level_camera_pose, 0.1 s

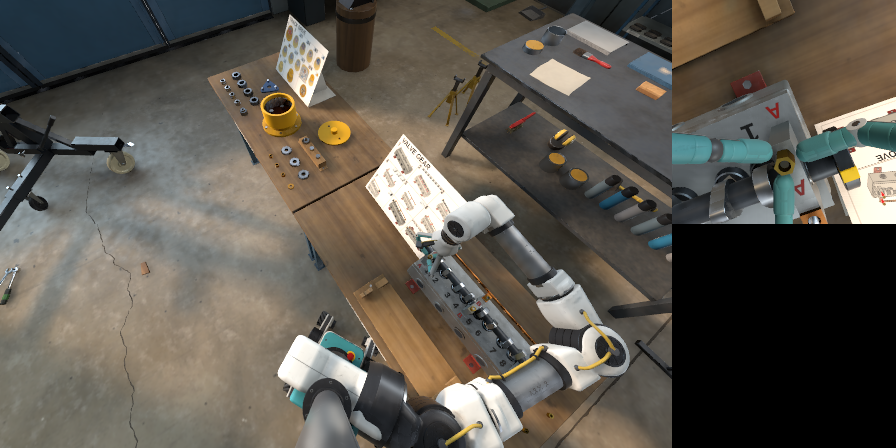R 315 847 280, -1 100 0, 35 0 94, 20, tips 0 -16 167, 14 8 168, -14 8 168. Base. Camera 1016, 0 90 44, 100 1 0
R579712320499600500535500594020t500500500i500500500m500500500 B500500500

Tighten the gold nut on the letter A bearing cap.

R579712320499600500543500590010t500505500i495497500m505497500
